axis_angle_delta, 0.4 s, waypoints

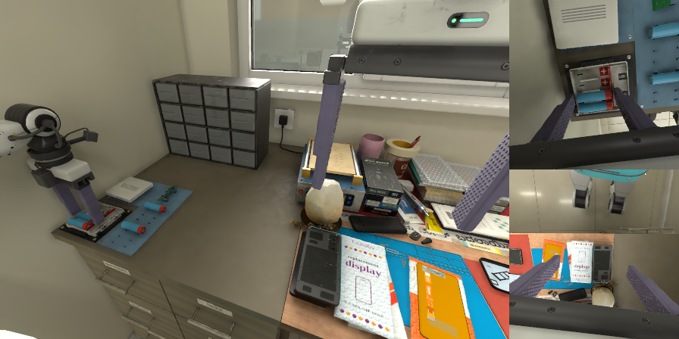R 372 -2 286, 0 0 -100, 0 100 0, 128. L 305 629 30, -1 4 -100, 14 -99 -4, 75. Base. Camera 149 41 429, 75 39 -53, 46 -89 0

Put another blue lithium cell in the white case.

right position: 0.0 0.0 0.0
left position: 0.0 0.0 0.6; rotation: -0.65 0.03 -0.76 0.1
base: 0.0 0.0 0.0
